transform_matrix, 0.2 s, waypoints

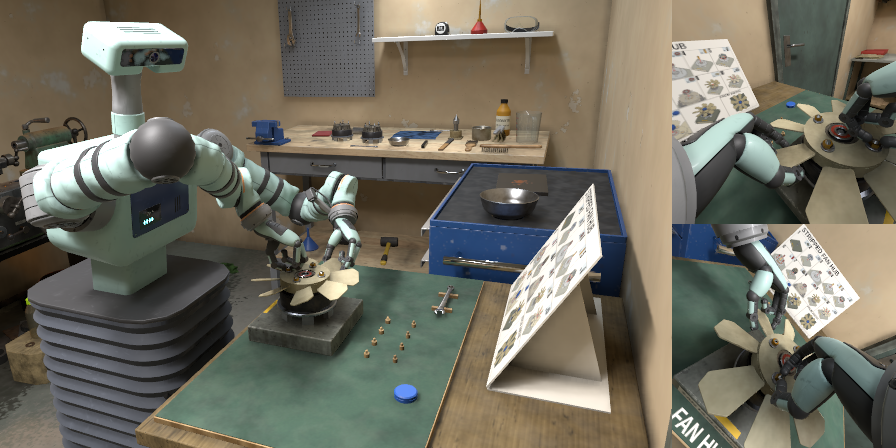R 395 0 134, 0 1 -100, 100 9 0, 1, tips 12 30 90, 16 48 92, 5 38 54. L 463 74 120, -26 -59 -76, -92 40 0, 18, tips 13 -18 104, 13 -61 106, 5 -36 63. Base. Camera 885 -912 583, -37 87 -32, 93 37 -4
right matrix: -0.093 0.996 0.004 0.395 0.996 0.093 0.007 0.000 0.007 0.004 -1.000 0.134; gripper: 0.001; thumb: 0.012 0.030 0.090; index: 0.016 0.048 0.092; middle: 0.005 0.038 0.054
left matrix: -0.304 -0.918 -0.256 0.463 -0.702 0.398 -0.591 0.074 0.644 -0.001 -0.765 0.120; gripper: 0.018; thumb: 0.013 -0.018 0.104; index: 0.013 -0.061 0.106; middle: 0.005 -0.036 0.063
base: 0.000 0.000 0.000

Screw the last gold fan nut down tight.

right matrix: -0.097 0.995 0.002 0.394 0.995 0.097 0.006 0.001 0.006 0.003 -1.000 0.135; gripper: 0.000; thumb: 0.013 0.031 0.089; index: 0.016 0.046 0.091; middle: 0.005 0.037 0.054
left matrix: -0.304 -0.917 -0.256 0.463 -0.701 0.398 -0.592 0.074 0.645 0.000 -0.764 0.120; gripper: 0.016; index: 0.013 -0.058 0.105
